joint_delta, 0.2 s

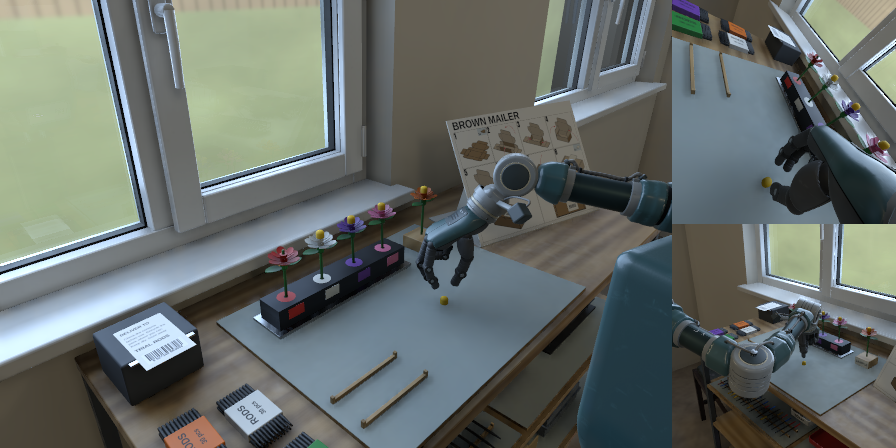R joints 61 52 -62 100 87 -62 -22, 547 -129 860, 0 0 -100, 48 88 0, 21, tips 15 29 124, 24 65 125, 6 65 125, -10 40 66, -22 39 60. Torso joints 619. Base. Camera -43 375 1329, 82 -40 -42, -45 -89 -3

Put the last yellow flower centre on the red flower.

R489500497493500510486501t500500500i500500500m500500500r500500500l500500500 B500500500
